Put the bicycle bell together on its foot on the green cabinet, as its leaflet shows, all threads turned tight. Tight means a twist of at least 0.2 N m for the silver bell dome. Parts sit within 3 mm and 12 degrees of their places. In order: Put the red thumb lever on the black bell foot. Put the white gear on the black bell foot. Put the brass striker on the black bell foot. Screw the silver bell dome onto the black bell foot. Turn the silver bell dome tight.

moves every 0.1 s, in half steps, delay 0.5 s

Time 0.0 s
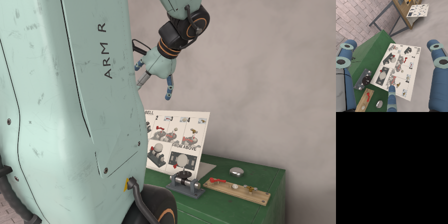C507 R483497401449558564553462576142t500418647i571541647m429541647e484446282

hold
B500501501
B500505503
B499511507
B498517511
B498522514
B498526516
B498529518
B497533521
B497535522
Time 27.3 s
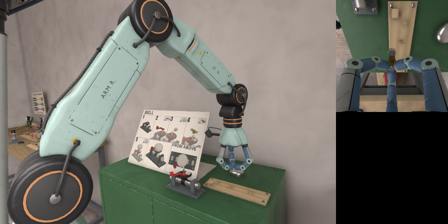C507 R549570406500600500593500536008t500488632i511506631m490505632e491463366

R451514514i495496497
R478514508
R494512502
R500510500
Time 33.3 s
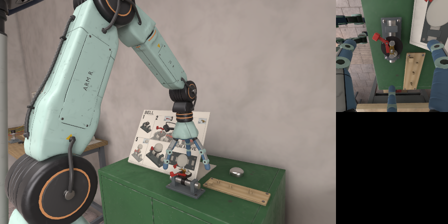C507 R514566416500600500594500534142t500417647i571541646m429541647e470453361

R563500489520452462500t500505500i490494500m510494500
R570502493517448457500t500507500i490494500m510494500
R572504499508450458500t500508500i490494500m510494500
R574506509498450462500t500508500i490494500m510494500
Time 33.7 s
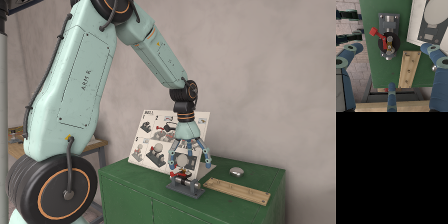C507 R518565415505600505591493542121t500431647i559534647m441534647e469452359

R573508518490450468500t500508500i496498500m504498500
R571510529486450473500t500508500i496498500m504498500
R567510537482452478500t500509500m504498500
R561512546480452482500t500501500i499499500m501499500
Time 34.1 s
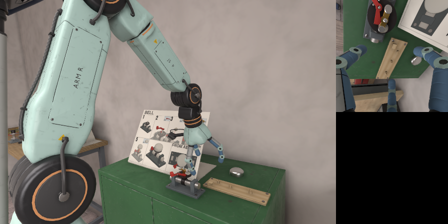C507 R531565414525594525566465566097t500439647i547527647m452528647e468450354

R553514553477452487500t500503499i493496499m507496499
R548518559472452498500t500504500i499499500m501499500
R543520563467450505500t500504500i497498500m503498500
R540522565463448513500t500503500i502501500m499501500
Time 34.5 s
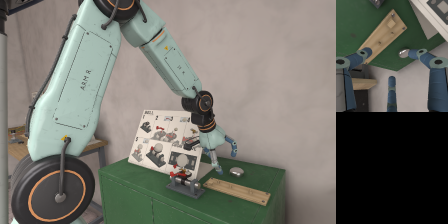C507 R547567417536588532527458586079t500449647i539522647m460523647e475453358

R536526563460448520500t500502500
R528528551465454524500
R520528540471460522500
R511524524480472516500
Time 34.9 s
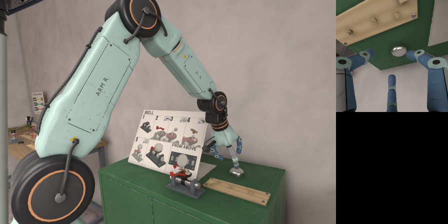C507 R559570428531591528491474596068t500454647i534520646m465520646e486461368

R505518511488484511500
R502508503496492505500
hold
R502500499500500500500
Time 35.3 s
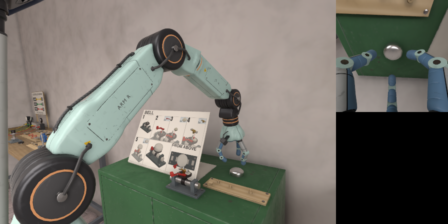C507 R566575440510599510457496590067t500458647i536521646m464521646e500479382

hold
R500500500
R500500500
R502510499
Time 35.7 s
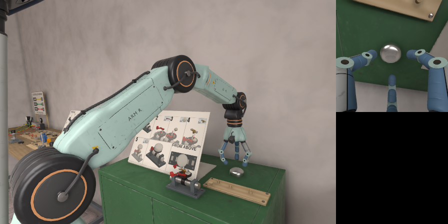C507 R567579443500600500444500583068t500458647i536521646m464521646e506491388

R503522498
R503536498
R502546499
R499542498
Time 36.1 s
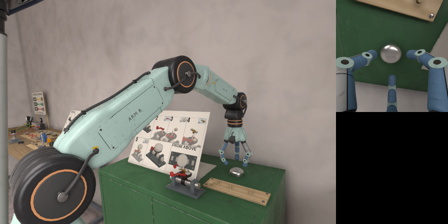C507 R567579443500600500444500583068t500458647i536521646m464521646e506492388

R498532501t500505500i496498500m504498500
R498516501
R500506500t500505500i496498500m504497500
Rt500505500i496498500m504497500
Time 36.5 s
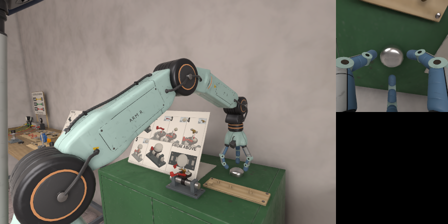C507 R568585443500600500444500583068t500458647i536521646m464521646e507493389

Rt500505500i496498500m504497500
Rt500501500i496498500m499500500
Rt500502500i499500500m501499500
Rt500506498i495497498m507496498
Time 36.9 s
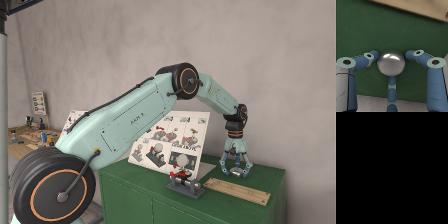C507 R568591443500600500444500583059t500463647i533519646m467519646e508496390

Rt500510497i490494497m513493496
R500488500t500512496i486491495m516491495
R499470498500496500500
R491444484500478500500
R482424466500458500500i486493496m513491496
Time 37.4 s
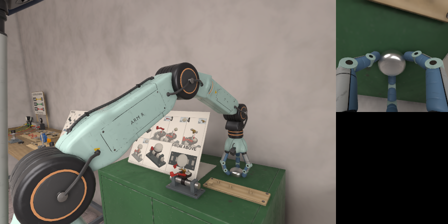C507 R568591443500600500444500583055t500465647i530518647m468518647e508496389

R465420442500438500500
R448426421500424500500
R428438413498416501500
R413452416498416501500
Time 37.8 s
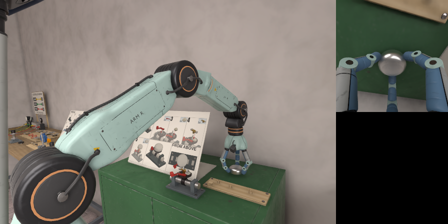C507 R567586442500600500441500581052t500467646i530517646m470518646e507495389

R398464432498416501500
R387474452498418501500
R376484476498416501500
R373492495498418501500
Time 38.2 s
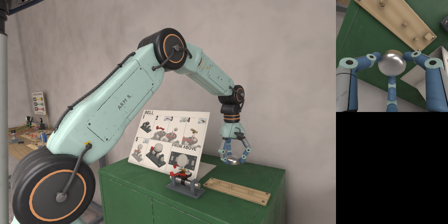C507 R559570429501600501410500544052t500467646i529517646m470518646e499476379

R382498508498424501500
R401504515498436501500
R436510513498458501500
R468514510499480503500
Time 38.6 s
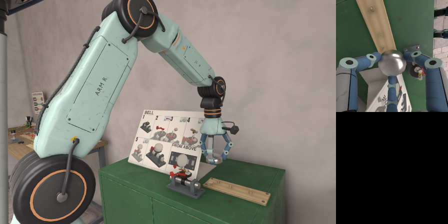C507 R536563416501600501401501484052t500467646i529517646m470518646e482459367

R489514505
R498512501
R500506500
hold
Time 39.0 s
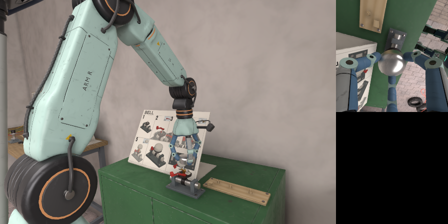C507 R513563418501600500422501437052t500467646i529517646m470518646e470452361

hold
R502502499
R504506499502500499500
R504508499
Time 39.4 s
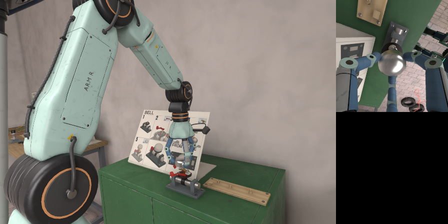C507 R510566418500600500426500433052t500467646i529517646m470518646e470453362

R503510501m515491495
R500510500
R500512500
R500512500
R500512500
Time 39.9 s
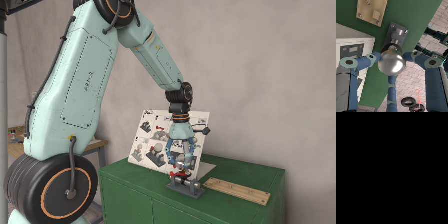C507 R511567419500600501426500433052t500467646i529517646m470518646e470453362

R500510500
R500508500
R500506500
R500504500
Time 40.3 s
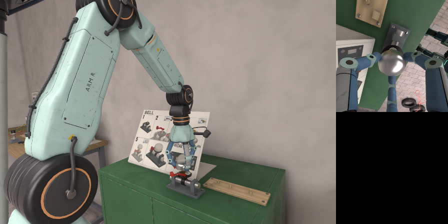C507 R511569419500600501426500433052t500467646i529517646m470518646e471453363

R500504500
R500506500
R500506500
R500506500
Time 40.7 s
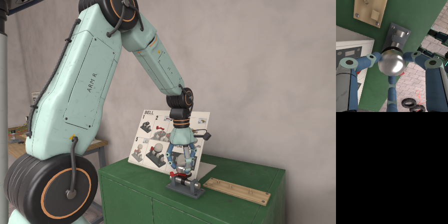C507 R511572419500600501426500433052t500467646i529517646m470518646e472454365

R500504500
R500502500
hold
hold
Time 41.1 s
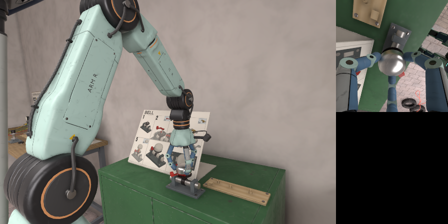C507 R511573419500600501426500433052t500467646i529517646m470518646e472454365

R500502500500546500500
R500502500500594500500
R500502500500612500500
R500502500500614500500
R500500500500616500500
R501500502500614500500
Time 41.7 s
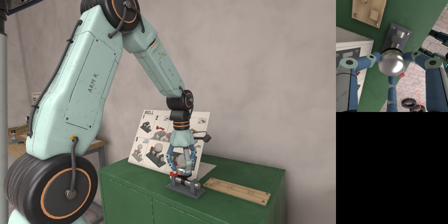C507 R511573418500600501423500436052t500467646i529517646m470518646e472455365

R501500502500614500500
R501500502500612500500i485494495m513490495
R501500502502612499500
R501500502502612499500
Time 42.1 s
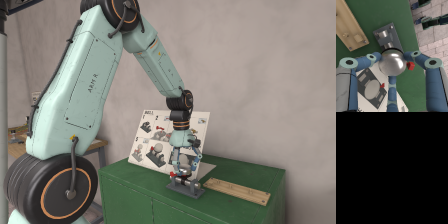C507 R511573418500600500403500523052t500467646i530517646m470518646e472455365

R501500502501614502500
R503500501501612502500
R503500501500614500500
R503498501500614500500
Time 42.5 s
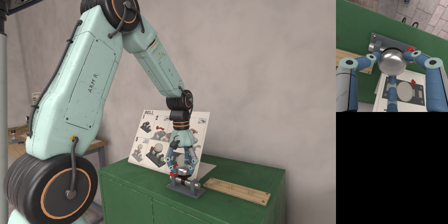C507 R511573418500600500444500583052t500467646i530517646m471518646e472455366

R503498501502612499500
R503498501502612499500
R503498501500612500500
R503498501501612502500
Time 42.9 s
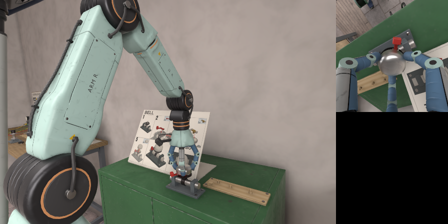C507 R511573418500600500525500597052t500466646i530517646m471518646e472455366

R503498501502612499500
R502498499502612499500
R502498499500614500500
R502498499501616502500
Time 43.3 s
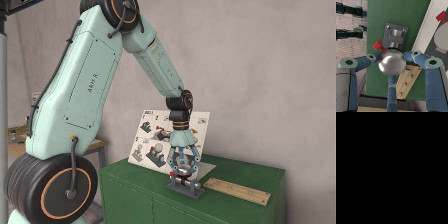C507 R511573418500600500589500546052t500466646i530516646m471517646e472455365

R502498499500612500500
R502496499500612500500
R502496499502612499500
R502496499502612499500
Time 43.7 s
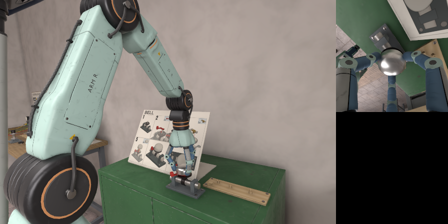C507 R511573419500600500594500465052t500466646i530516646m470517646e472455365

R500496500500612500500
R500496500500604500500t500509498i490496497m510493497
R500494500500568500500t500503499i496498499m504498499
R500492500500518500500t500499500i501500500m499500500
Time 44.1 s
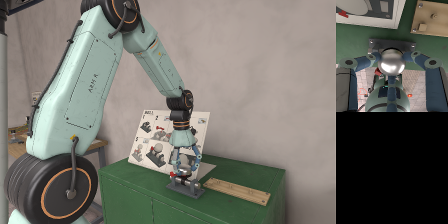C507 R511573419500600500535500406052t500466646i529517646m470517646e472455366

R500492500500456500500t500497500i503501500m498501500
R500494500500410500500t500496500i503502500m497501500
R500498500500390500500
R500500500500388500500i502501500m499501500
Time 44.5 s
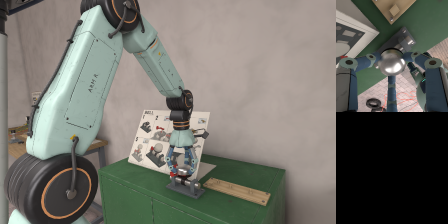C507 R511573418500600500460500408053t500466646i529517646m469517646e472455365

R500500500500388500500t500499500i502501500m500501500
R500500500499386498500m500501500
R500500500499388498500
R500500500500388500500
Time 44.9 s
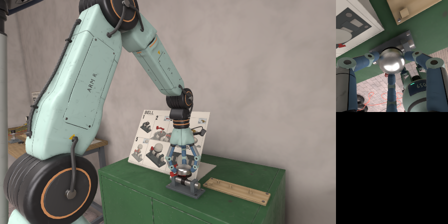C507 R511572418500600500499500400059t500462647i532519646m466518647e472454365

R500500500500388500500
R500500500500388500500
R500500500500388500500
R500500500499388498500
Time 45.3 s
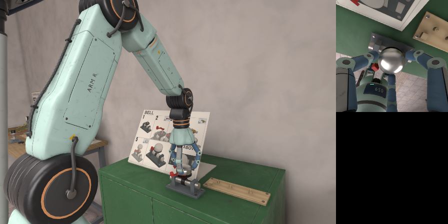C507 R511572419501600500574500433062t500461647i534520646m466519647e472454365

R500500500499386498500
R500500500497386499500
R500500500498386501500
R500500500500386500500
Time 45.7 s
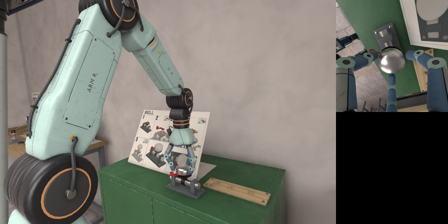C507 R511572419500600501598500521062t500461647i534520646m466519647e472454365

R500500500500386500500
R500500500499386498500
R500500500499386498500
R500500500500384500500
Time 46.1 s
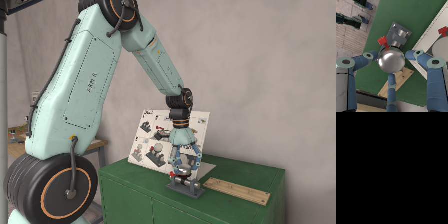C507 R511572418500600500558500581062t500461647i534520646m466519647e471454365

R500500500500384500500
R500500500499386498500
R500500500499386498500
R500500500500388500500
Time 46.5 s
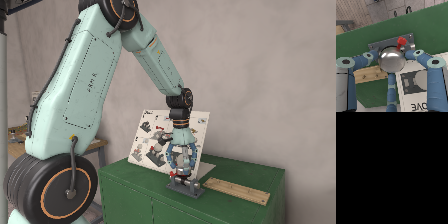C507 R511572419500600500478500598062t500461647i534520646m466519647e472454365

R500500500500386500500
R500500500499386498500t500505500i496498500m504498500
R500504500499386498500
R500506500500394500500t500505500i496498500m504498500
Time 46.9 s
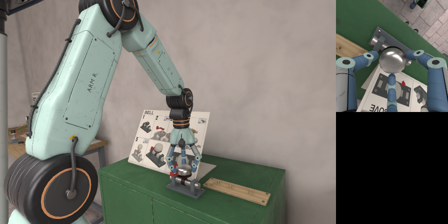C507 R511572419500600500412500548062t500461647i534520646m466519647e471454365

R500504500500436500500t500505500i496497500m501499500
R502502499500478500500t500502499i497497499m504498499
R500502500500496500500t500506498i492494497m510495497
Rt500510497i487491495m516492495
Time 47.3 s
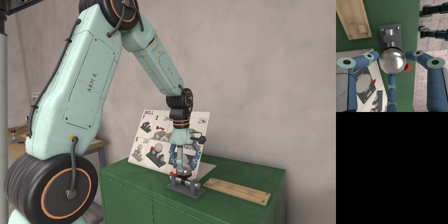C507 R511572419500600500406500465058t500463647i532519646m468519647e472454365

R500500500500508500500i486492495m516492495
R500500500500546500500t500510497
R500500500500588500500
R500500500500610500500i486494496
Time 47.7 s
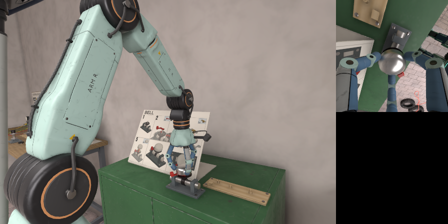C507 R511573419500600500427500432054t500466646i530518646m468517647e472454365

R500500500500614500500
R500500500500614500500
R500500500501614502500
R500500500501614502500
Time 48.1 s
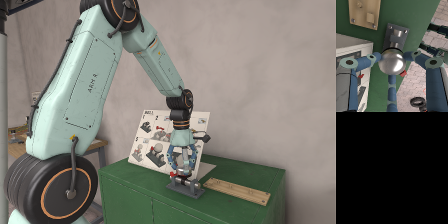C507 R511573419500600500408500460052t500467646i530517646m470518646e472454365

R500500500500612500500
R501500502500612500500
R501500502501614502500i485495495m514491495
R501500502501614502500
